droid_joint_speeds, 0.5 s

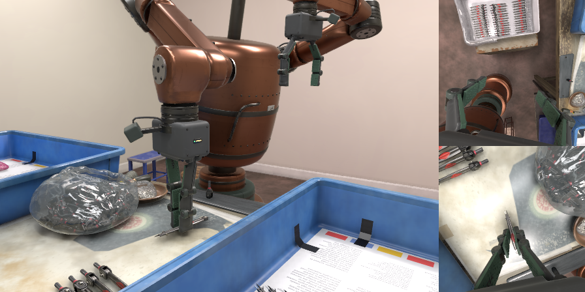R joints -64 146 40 69 135 -59 83, 640 -574 29, 0 0 -100, -99 -11 0, 12. L joints 117 31 -64 102 111 -97 101, 503 -108 262, 0 -1 -100, 2 -100 1, 123. Torso joints 235. Camera 1136 -856 289, -79 58 -21, 59 81 1

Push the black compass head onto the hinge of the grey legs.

[0.23, -0.18, 0.01, 0.06, 0.06, -0.24, 0.01, 1.00, -0.01, -0.39, -0.11, -0.30, -0.29, 0.28, 0.29, 0.59, 0.000]
